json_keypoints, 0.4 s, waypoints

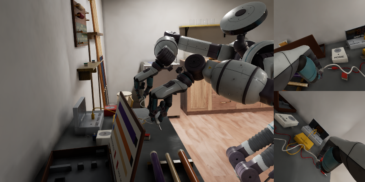R 732 94 128, 15 -13 -98, 96 27 11, 0, tips 20 43 153, 25 71 155, 8 54 80. L 652 503 130, 24 -6 -97, -83 -53 -17, 2, tips 20 -40 153, 25 -69 155, 9 -55 79. Base. Camera 652 1478 441, 7 -98 -20, -100 -7 -4
{"right": {"points": [713.4, 109.7, 245.3, 722.3, 90.9, 126.7, 741.4, 96.4, 129.0], "thumb": [19.9, 42.9, 153.0], "index": [24.8, 70.6, 155.2], "middle": [8.5, 54.3, 80.3]}, "left": {"points": [623.5, 510.7, 245.9, 643.0, 497.4, 127.7, 661.5, 509.1, 131.5], "thumb": [19.8, -39.8, 152.6], "index": [24.6, -69.3, 154.7], "middle": [8.7, -55.5, 79.1]}, "base": [0.0, 0.0, 0.000]}

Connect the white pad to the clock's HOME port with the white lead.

{"right": {"points": [771.3, 91.2, 256.4, 771.3, 105.0, 136.8, 790.8, 109.0, 138.9], "thumb": [22.9, 59.7, 148.0], "index": [27.2, 54.5, 149.2], "middle": [8.4, 54.7, 79.5]}, "left": {"points": [645.6, 518.0, 244.9, 685.6, 479.5, 138.0, 701.4, 492.5, 141.2], "thumb": [22.5, -54.1, 149.2], "index": [26.6, -56.6, 150.5], "middle": [8.7, -55.8, 78.8]}, "base": [0.6, -0.1, -0.001]}
